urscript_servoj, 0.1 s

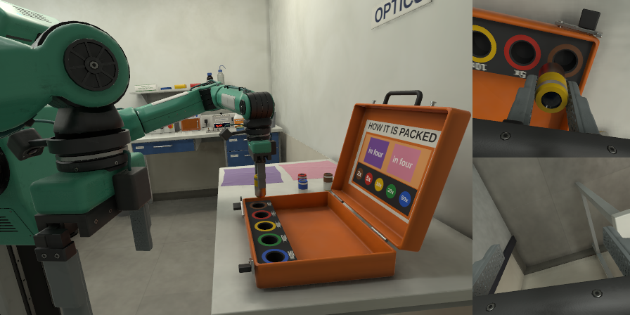R joints 116 70 -99 122 -74 98 -127, 451 -341 185, 0 0 -100, 0 100 0, 110. L joints 107 32 -104 98 104 -84 74, 590 127 124, 0 0 -100, -19 98 0, 32. Torso joints 512. Base. Camera 622 -571 360, -13 96 -23, 99 12 -7
servoj([2.0169, 1.2248, -1.7207, 2.1362, -1.2992, 1.7170, -2.2210]) # right
rq_move(0) # right
servoj([1.8696, 0.5649, -1.8092, 1.7155, 1.8090, -1.4647, 1.2972]) # left
rq_move(182) # left
set_torso([0.512])
set_base([0.000, 0.000, 0.0000])

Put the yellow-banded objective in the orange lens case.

servoj([2.0175, 1.2256, -1.7200, 2.1362, -1.2982, 1.7173, -2.2215]) # right
servoj([1.8668, 0.4514, -1.7936, 1.6422, 1.8275, -1.4625, 1.3361]) # left
rq_move(203) # left
